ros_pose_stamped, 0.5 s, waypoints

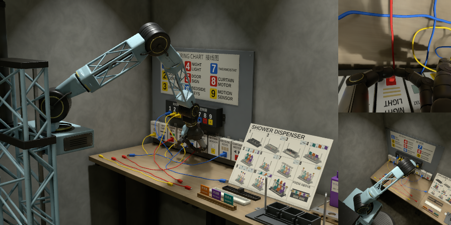R 821 -118 66, 41 19 -89, -7 98 17, 0, tips 0 -14 158, 30 116 165, 0 7 160, -30 118 163. Base. Camera -884 -1632 700, 69 70 -18, 71 -70 0
pose: {position: {x: 0.8214, y: -0.1185, z: 0.0658}, orientation: {x: -0.016, y: 0.972, z: 0.093, w: 0.215}}
gripper: {position: 0.0000}
thumb: {thumb_x: 0.0000, thumb_y: -0.0139, thumb_z: 0.1582}
index: {index_x: 0.0303, index_y: 0.1159, index_z: 0.1645}
middle: {middle_x: 0.0000, middle_y: 0.0074, middle_z: 0.1602}
ring: {ring_x: -0.0303, ring_y: 0.1177, ring_z: 0.1625}
base: {forward: 0.0000, left: 0.0000, turn_left: 0.000}

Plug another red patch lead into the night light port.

pose: {position: {x: 0.8320, y: -0.1187, z: 0.0666}, orientation: {x: -0.017, y: 0.972, z: 0.093, w: 0.217}}
thumb: {thumb_x: 0.0000, thumb_y: -0.0093, thumb_z: 0.1560}
index: {index_x: 0.0303, index_y: 0.1134, index_z: 0.1659}
middle: {middle_x: 0.0000, middle_y: 0.0009, middle_z: 0.1570}
ring: {ring_x: -0.0303, ring_y: 0.1132, ring_z: 0.1658}
base: {forward: 0.0001, left: 0.0000, turn_left: 0.000}
